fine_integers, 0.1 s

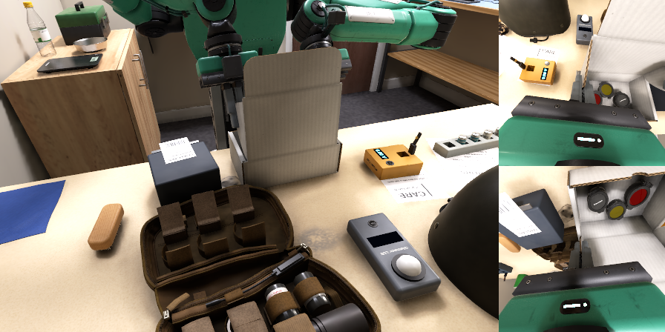R 627 -102 135, 44 3 -90, -9 100 -1, 2. L 622 91 131, 76 -7 -64, -10 -100 -1, 2. Base. Camera 1147 -191 406, -80 16 -58, 23 97 -5
62662,-10222,13541,-1246,26777,202,214,62181,9088,13096,28156,-1408,13122,207,0,0,0

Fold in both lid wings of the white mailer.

62094,-9290,12986,1120,25677,-120,0,61520,8081,12409,28062,1176,14704,0,-1,-2,1
